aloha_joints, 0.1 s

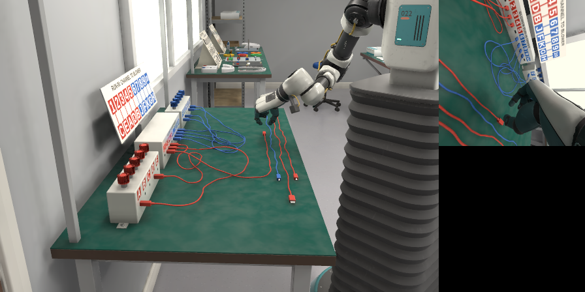R joints -40 35 132 -21 -97 56, 168 -448 76, -38 -38 -84, 70 -71 0, 9, tips 15 30 124, 16 64 125, 6 44 74, -10 40 66, -21 39 60. Torso joints 387. Base. Camera 1216 497 507, -61 -71 -35, -75 66 -1
[-0.699, 0.612, 2.301, -0.365, -1.693, 0.976, 0.10, 0.015, 0.030, 0.124, 0.016, 0.064, 0.125, 0.006, 0.044, 0.074, -0.010, 0.040, 0.066, -0.021, 0.039, 0.060, 0.387, 0.000, 0.000, 0.000]

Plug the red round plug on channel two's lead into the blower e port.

[-0.692, 0.602, 2.302, -0.372, -1.696, 0.964, 0.10, 0.015, 0.030, 0.124, 0.015, 0.064, 0.125, 0.006, 0.044, 0.074, -0.010, 0.040, 0.066, -0.021, 0.039, 0.059, 0.387, -0.023, -0.022, 0.000]
